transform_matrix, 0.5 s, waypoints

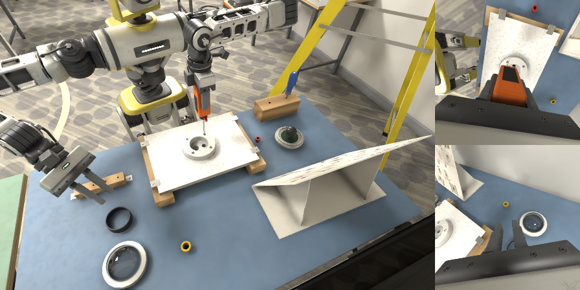R 450 -292 198, 63 43 -64, 57 -82 1, 21. L 307 65 236, 0 0 -100, 99 -14 0, 42. Base. Camera 814 -197 705, -54 34 -77, 53 85 1
right matrix: 0.525 0.572 0.630 0.450 0.372 -0.820 0.435 -0.292 0.766 0.006 -0.643 0.198; gripper: 0.021
left matrix: 0.142 0.990 0.004 0.307 0.990 -0.142 0.005 0.065 0.005 0.003 -1.000 0.236; gripper: 0.042
base: 0.000 0.000 0.000

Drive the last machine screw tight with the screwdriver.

right matrix: 0.526 0.572 0.629 0.451 0.372 -0.820 0.435 -0.292 0.765 0.005 -0.644 0.198
left matrix: 0.166 0.986 -0.002 0.308 0.986 -0.166 0.007 0.065 0.006 -0.003 -1.000 0.228; gripper: 0.032
